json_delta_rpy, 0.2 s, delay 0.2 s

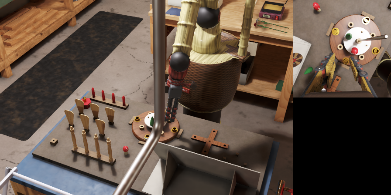R 534 148 159, 10 -10 -99, -72 -70 0, 40. Base. Camera 1538 907 1245, -59 -52 -62, -65 76 -3

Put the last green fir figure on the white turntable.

{"arm": {"position": {"x": 15.0, "y": 38.2, "z": -11.2}, "rotation": {"roll": -0.2, "pitch": -0.2, "yaw": 8.4}}}
